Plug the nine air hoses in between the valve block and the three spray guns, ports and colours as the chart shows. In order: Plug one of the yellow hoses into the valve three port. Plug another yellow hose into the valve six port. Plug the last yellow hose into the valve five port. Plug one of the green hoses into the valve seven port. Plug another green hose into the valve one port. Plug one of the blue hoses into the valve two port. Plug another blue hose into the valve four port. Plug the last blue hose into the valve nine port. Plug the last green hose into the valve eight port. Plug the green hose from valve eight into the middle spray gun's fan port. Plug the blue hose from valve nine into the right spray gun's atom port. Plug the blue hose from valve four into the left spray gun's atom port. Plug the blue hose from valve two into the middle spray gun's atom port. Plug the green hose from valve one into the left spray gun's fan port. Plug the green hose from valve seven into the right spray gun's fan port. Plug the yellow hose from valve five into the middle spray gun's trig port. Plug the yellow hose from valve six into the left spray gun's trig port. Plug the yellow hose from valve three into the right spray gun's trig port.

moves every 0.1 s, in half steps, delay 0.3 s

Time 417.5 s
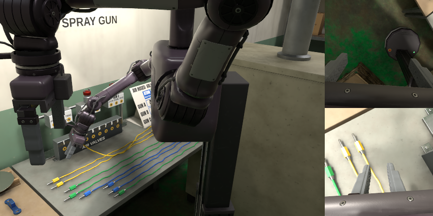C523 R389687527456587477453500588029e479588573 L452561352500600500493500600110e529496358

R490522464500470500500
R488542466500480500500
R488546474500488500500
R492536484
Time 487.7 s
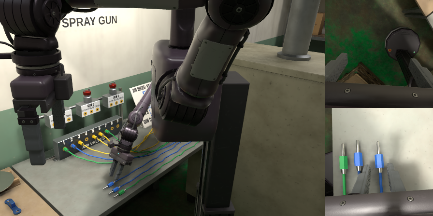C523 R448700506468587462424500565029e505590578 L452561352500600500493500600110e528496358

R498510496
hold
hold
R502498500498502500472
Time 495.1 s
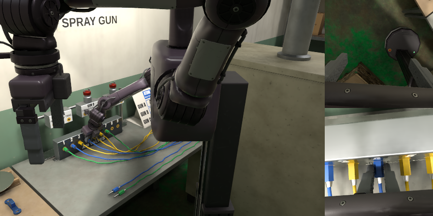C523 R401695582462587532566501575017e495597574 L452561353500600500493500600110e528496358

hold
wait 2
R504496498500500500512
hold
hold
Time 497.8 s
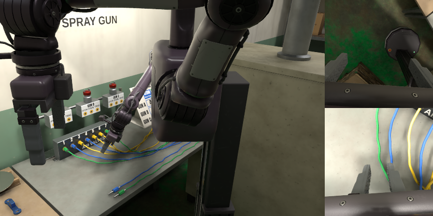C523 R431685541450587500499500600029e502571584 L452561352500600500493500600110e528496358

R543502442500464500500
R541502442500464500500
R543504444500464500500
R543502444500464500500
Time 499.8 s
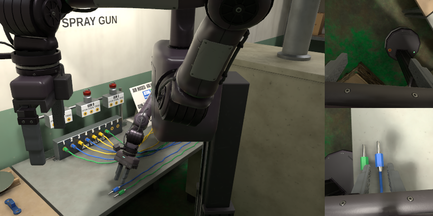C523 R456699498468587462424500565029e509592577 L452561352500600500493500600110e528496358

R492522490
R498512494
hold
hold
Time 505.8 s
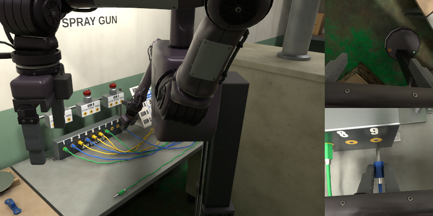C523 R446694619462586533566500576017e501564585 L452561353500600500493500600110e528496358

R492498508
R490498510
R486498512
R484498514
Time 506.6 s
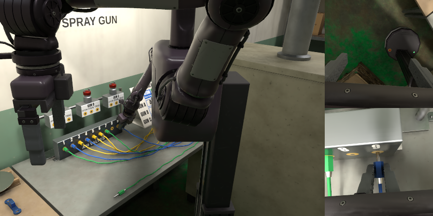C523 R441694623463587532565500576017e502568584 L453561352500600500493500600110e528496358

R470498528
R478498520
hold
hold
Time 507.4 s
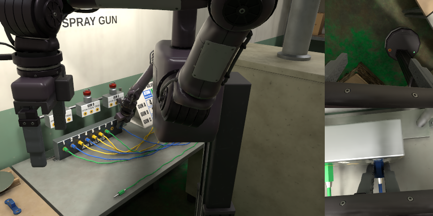C523 R438695625464588531565500576017e502572584 L453561351500600500493500600110e528496358

R506498494
hold
hold
hold
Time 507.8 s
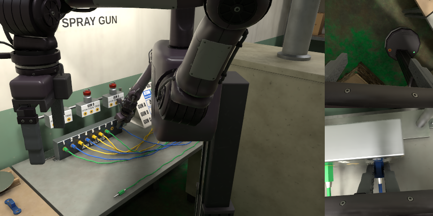C523 R438695625463587532565500576017e502570584 L452561353500600500493500600110e528496358

R502496498
hold
hold
hold
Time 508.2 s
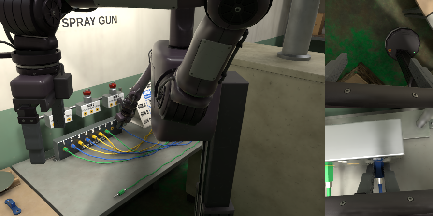C523 R438695625462587532565500576017e502570584 L452561353500600500493500600110e528496358

R502498498
hold
hold
hold
R502498498500500500512
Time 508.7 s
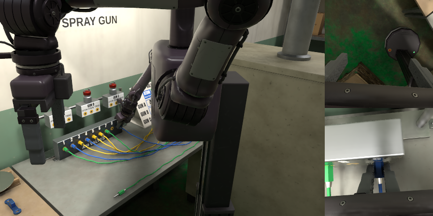C523 R438695625462587532565500576017e502570584 L452561353500600500493500600110e528496358

hold
hold
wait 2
R508488494
R520478484
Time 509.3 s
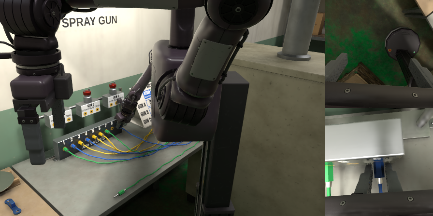C523 R438695625463587532565500576029e502571584 L452561353500600500493500600110e528496358

R530464474502498500500
R538454462502496500500
R539456440500488500500
R535470418498478500500
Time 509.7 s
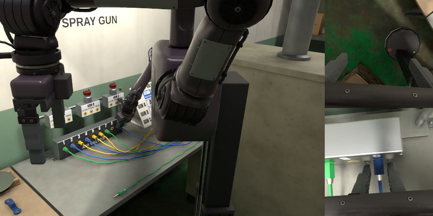C523 R440693624462587532565500576029e501566585 L452561353500600500493500600110e528496358

R527484406498470502500
R519496404500466502500
R515502404500464500500
R515504402500464500500
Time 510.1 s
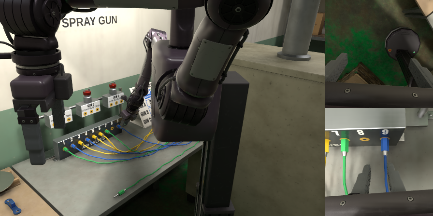C523 R448684611460587529558500581029e494550584 L452561352500600500493500600110e528496358

R515502402500464500500
R515502402500464500500
R515502402500464500500
R517502402500464500500
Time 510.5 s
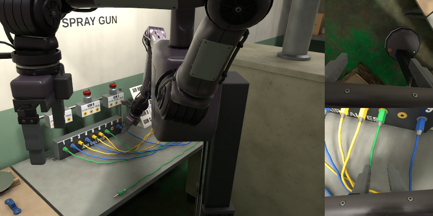C523 R451684590453587517535500594029e493549583 L452561353500600500493500600110e528496358

R517502402500462502500
R517502402498462502500
R517502402498464500500
R517502402500464500500
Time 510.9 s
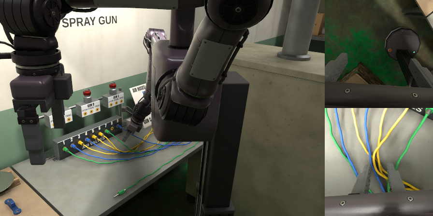C523 R454685569451587504508500600029e494551584 L452561352500600500493500600110e528496358

R519502404500464500500
R519502404500464500500
R519502402500464500500
R519502402500464500500
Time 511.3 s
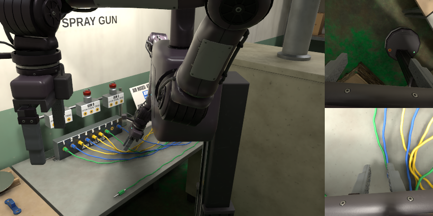C523 R457686550451587492483500599029e497556585 L452561352500600500493500600110e528496358

R519502404500464500500
R519502404498464500500
R519506404498464500500
R517510404500464500500e536568486
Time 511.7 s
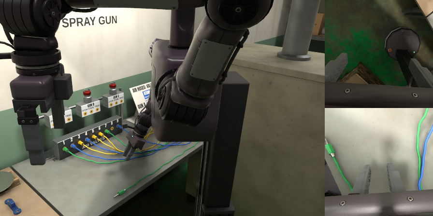C523 R461687526456587477454500589029e502564585 L452561352500600500493500600110e528496358

R513522418500470500500
R503540438500480500500
R496544460500490500500
R496536478
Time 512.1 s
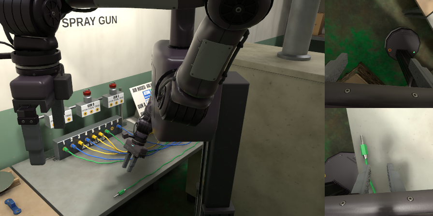C523 R464688504463587466431500573029e508577583 L452561352500600500493500600110e528496358

R500522492
R500508498
hold
hold
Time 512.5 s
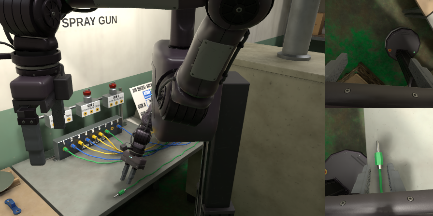C523 R464697494467587463425500566029e513591577 L452561352500600500493500600110e528496358

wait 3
R502500502
hold
hold
R502500500500498500500
R498510494
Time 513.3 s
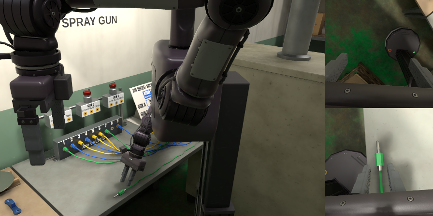C523 R464698494467587463425500566029e514593577 L452561352500600500493500600110e528496358

R492522490
R488530486
R486534482
R490530484
R494522490
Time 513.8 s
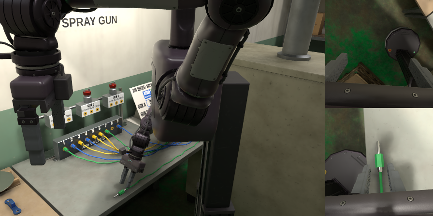C523 R463701493467587462424500565029e514595575 L452561352500600500493500600110e528496358

R498512496
hold
R502498500
R502498500500498500472
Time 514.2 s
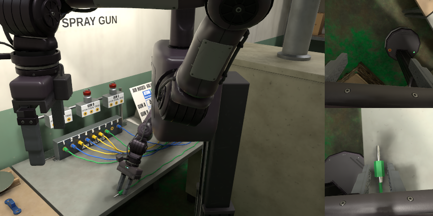C523 R460706490467587462424500565029e514602571 L452561352500600500493500600110e528496358

hold
R502500500500500500500
hold
hold
R502498502
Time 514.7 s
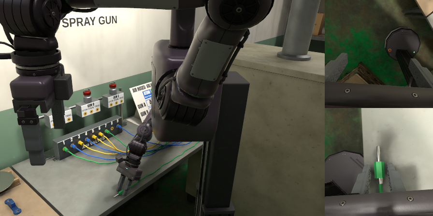C523 R460707490468587462424500565029e514603570 L452561352500600500493500600110e528496358

hold
hold
hold
R502484500
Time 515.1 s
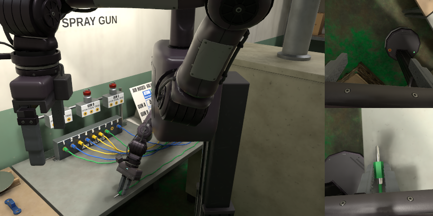C523 R460708490468587462424500565017e514603570 L452561352500600500493500600110e528496358

R504464502
R506444508500506500500
R506432518500514500500
R502440544500524500500
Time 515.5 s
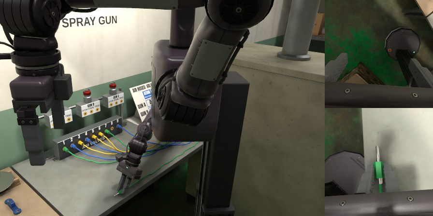C523 R460705490468587462424500565017e514602571 L452561352500600500493500600110e528496358

R497456568500532500500
R491474584500534500500
R487488592500536502500
R485496594500536502500
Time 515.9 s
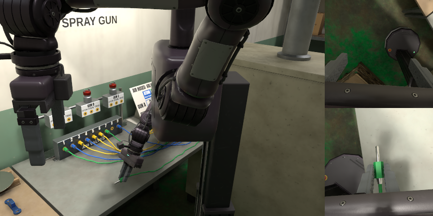C523 R461692497463587467433500575017e513591578 L452561352500600500493500600110e528496358

R485496592500536500500
R487496592500536500500
R487496594500536500500
R487494594502536500500
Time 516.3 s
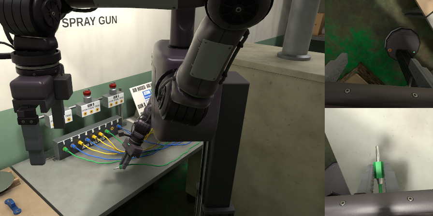C523 R458690517455587478456500590017e510577583 L452561352500600500493500600110e528496358

R487494592502536500500
R487496594500536500500
R489496592500536500500
R489494592502536500500
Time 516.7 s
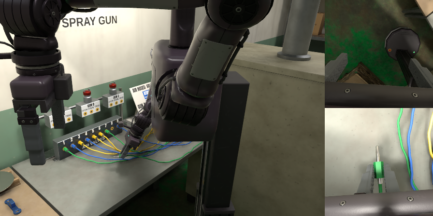C523 R454689537451587491482500598017e503566585 L452561352500600500493500600110e528496358

R489494594502536502500
R489494594500536500500
R489494592500536500500
R489494592500536500500
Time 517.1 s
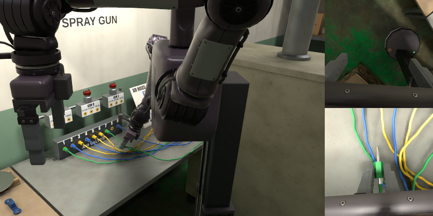C523 R451688558451587504509500600017e497558585 L452561352500600500493500600110e528496358

R491494592500536500500
R491494592502536500500
R489496592502536500500
R487502590500534500500
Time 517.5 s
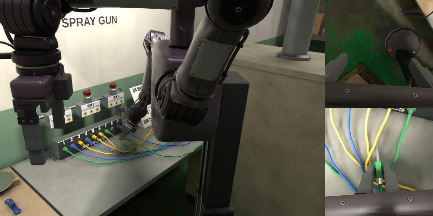C523 R449687579453587517536501593017e494553584 L452561352500600500493500600110e528496358

R481508582500530500500
R475520566500520500500
R470530548500510500500
R476530530
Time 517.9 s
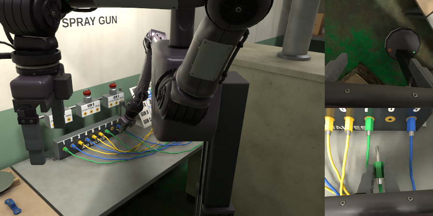C523 R446687599460587529559500581017e494553584 L452561352500600500493500600110e528496358

R484520518502502500500
R492508506
R500500500
hold
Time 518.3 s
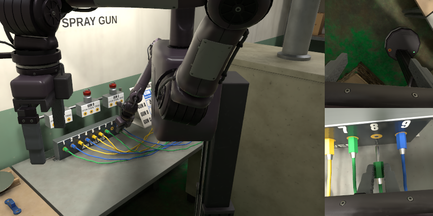C523 R440694609462587532565501576017e500564585 L452561353500600500493500600110e528496358

hold
hold
hold
R502498498
R502496496
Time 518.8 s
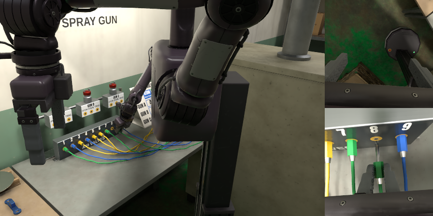C523 R439695610462587532565500576017e502567585 L452561353500600500493500600110e528496358

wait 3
R498498502
R494498506
R492498506
R492498506
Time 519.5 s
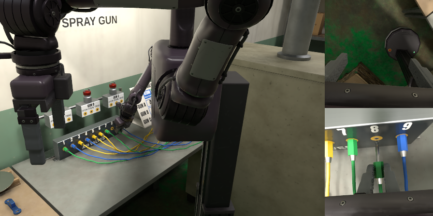C523 R439694609462587532565500576017e501566585 L452561353500600500493500600110e528496358

R492496508
R492496508
R490498508
R488498510
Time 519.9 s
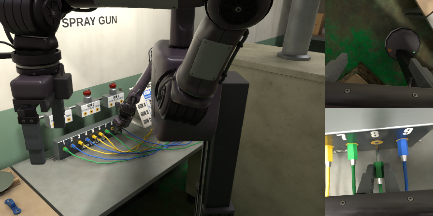C523 R437695611462587532565500576017e502568584 L452561353500600500493500600110e528496358

R486498512
R484498514
R480498518
R476498520
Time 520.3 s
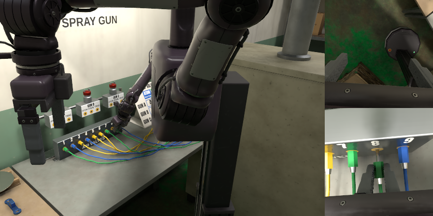C523 R435695613462587532565500576017e502570584 L452561353500600500493500600110e528496358

R476498522
R470498526
R470498526
R476498520
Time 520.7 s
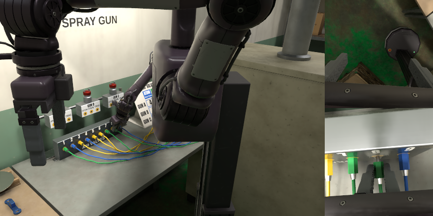C523 R433695615463587532565500576017e503573584 L453561352500600500493500600110e528496358

R480498518
hold
R486498514
R494498506
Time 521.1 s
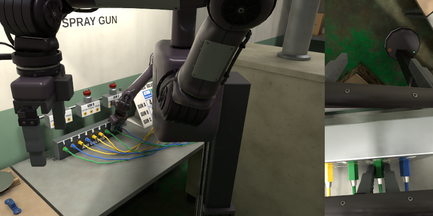C523 R431695617464588531565500576017e503576583 L453561352500600500493500600110e528496357

R500498500
R506498496
R506498494
hold
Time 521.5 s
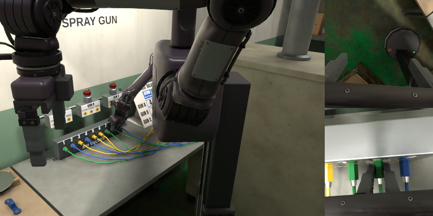C523 R431695617463587532565500576017e503575583 L453561352500600500493500600110e528496358

R506496494500500500500
hold
R502496498
hold
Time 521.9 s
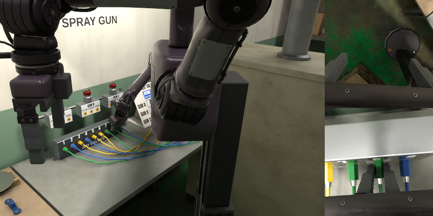C523 R431695617462587533565500576017e503574584 L452561353500600500493500600110e528496358

hold
hold
R502498498
hold
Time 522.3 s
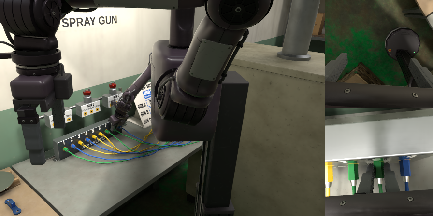C523 R431695617462587532565500576017e503574584 L452561352500600500493500600110e528496358

hold
hold
R502498498500500500512
hold
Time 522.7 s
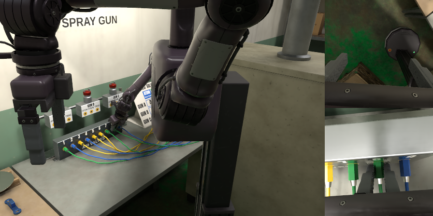C523 R431695617462587532565500576017e503574583 L452561353500600500493500600110e528496358

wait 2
R502496500
R510490494
R520478484
R532464474
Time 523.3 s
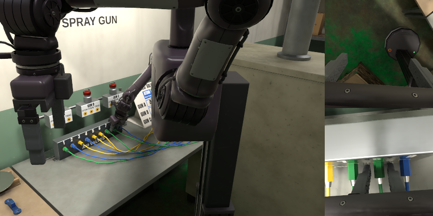C523 R431695617462587532565500576029e503574583 L452561353500600500493500600110e528496358

R540452464
R542444450
R543442434
R535448420
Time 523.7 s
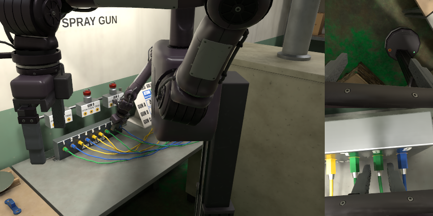C523 R435691614463587532565500576029e501565585 L452561353500600500493500600110e528496358

R519456408
R509464402
R507468402
R507470408e492486494
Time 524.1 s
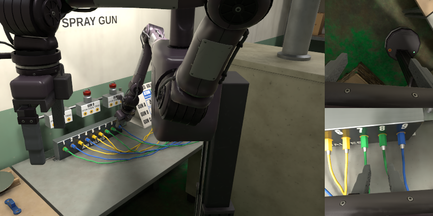C523 R442680602463587532565500576029e491545582 L452561352500600500493500600110e528496358

R505474420
R503480438
R502486458
R504492476
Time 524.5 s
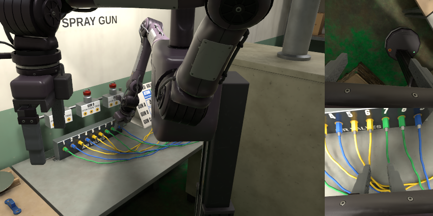C523 R444672579462587532565500576029e489539581 L452561352500600500493500600110e528496358

hold
hold
hold
hold
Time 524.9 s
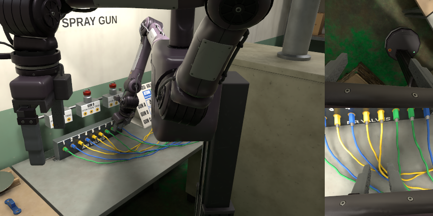C523 R445668569462587532565500576029e489539581 L452561352500600500493500600110e528496357

R502500498
R502502492
R504506482496500502500
R504510472494500502500
R504514462492500502500
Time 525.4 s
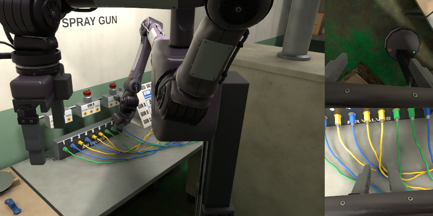C523 R445669569462587532565500576029e489539581 L452561352500600500493500600110e528496357

R504516450490502502500
R503518440488502504500
R501518432486502506500
R501518426484504506500
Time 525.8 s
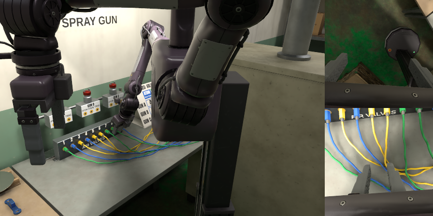C523 R445671563461588529565504576029e491544582 L452561352500600500493500600110e528496357

R501516418482504504500
R499512414482506506500
R497506410480508506500
R495500408480508506500e540580492
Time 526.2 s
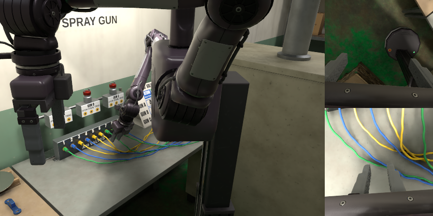C523 R444675551459589522566512574029e496555584 L452561352500600500493500600110e528496357

R493494410480510508500e550582488
R493490416480514508500e550582480
R489484418480514506500e550582472
R489480422480516504500e552582466
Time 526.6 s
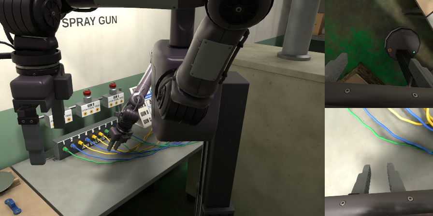C523 R443677529456589510570527566029e504572584 L452561352500600500493500600110e528496358

R489478432480518504500e552580456
R487474440482518504500e554574450
R488472446482520502500e551570444
R488472454482520502500e549564438
